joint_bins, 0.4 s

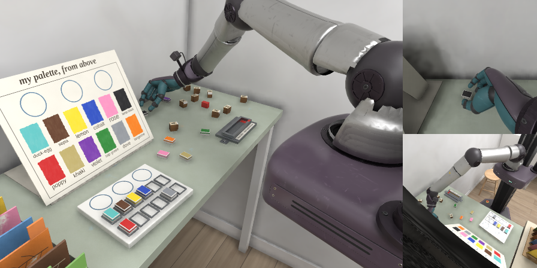R joints 13 82 -14 49 -94 -55 121, 749 -40 40, -5 67 -74, 100 6 -1, 19, tips 15 23 124, 15 71 126, 6 43 74, -10 41 66, -21 39 59. Torso joints 738. Base. Camera -51 503 496, 60 -62 -50, -69 -72 6

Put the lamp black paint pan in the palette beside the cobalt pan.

128 129 128 127 128 127 128 50 128 128 128 128 128 128 128 128 128 128 128 128 128 128 128 128 128 128 128
